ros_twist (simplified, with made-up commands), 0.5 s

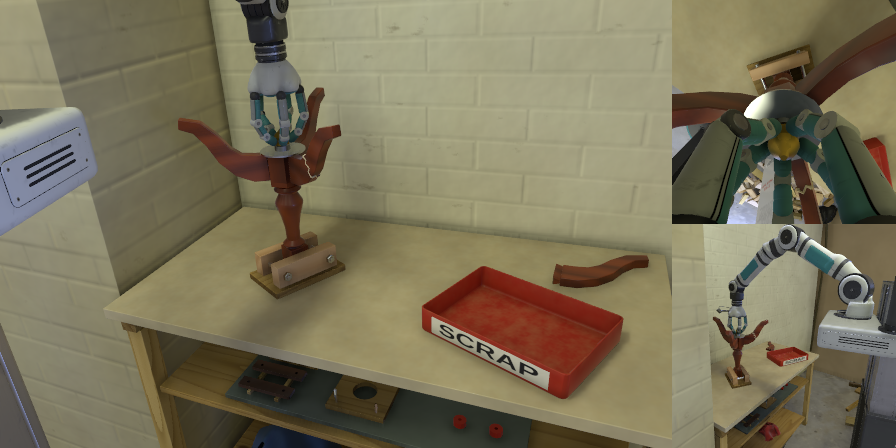R 678 -166 320, 0 0 -100, -43 -90 0, 21, tips 0 -18 146, 17 -7 146, 11 15 146, -13 15 146, -18 -6 146. Base. Camera -367 -483 626, 89 19 -42, 17 -98 -8

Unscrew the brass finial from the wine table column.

twist: {linear: {x: 0.001, y: 0.002, z: 0.000}, angular: {x: 0.01, y: 0.01, z: 1.96}}
gripper: {position: 0.018}
thumb: {thumb_x: 0.000, thumb_y: 0.000, thumb_z: 0.000}
index: {index_x: 0.000, index_y: 0.000, index_z: 0.000}
middle: {middle_x: 0.000, middle_y: 0.000, middle_z: 0.000}
ring: {ring_x: 0.000, ring_y: 0.000, ring_z: 0.000}
little: {little_x: 0.000, little_y: 0.000, little_z: 0.000}
cmd_vel: {linear: {x: 0.000, y: 0.000}, angular: {z: 0.000}}
